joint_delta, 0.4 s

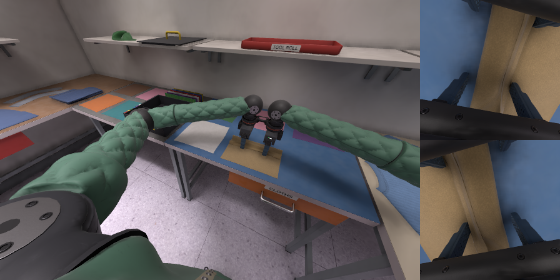R joints 78 31 -81 107 80 -95 -12, 715 -15 775, 0 0 -100, 100 -5 0, 75. L joints 71 37 -73 110 77 -99 -24, 720 95 776, 0 0 -100, -100 5 0, 76. Torso joints 500. Base. Camera 141 35 1267, 69 31 -66, 41 -91 0

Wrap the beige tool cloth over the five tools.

R500500500499501499500493 L500500500500501500500493 B500500500
